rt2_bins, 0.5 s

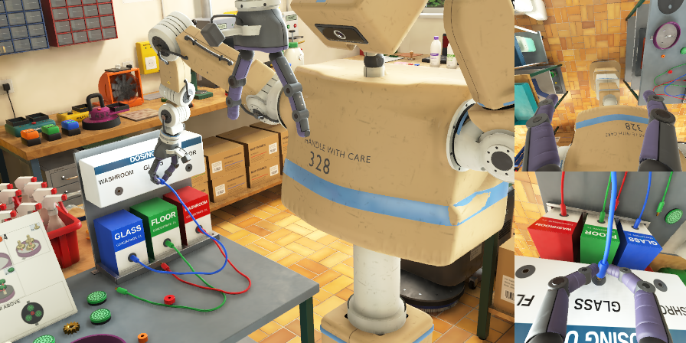R 73 -753 1084, 6 -40 -92, 99 15 0, 9, tips 0 -9 145, 0 17 145. L 341 65 1463, 0 0 -100, 0 -100 0, 126, tips 0 75 146, 0 -74 147. Base. Camera 820 631 1660, -59 -73 -35, -76 65 -7

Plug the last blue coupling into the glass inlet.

0 128 116 128 128 128 128 255 128 135 123 128 118 120 128 129 128 128 128 128 0 128 128 128 128 128 128 128 128 128
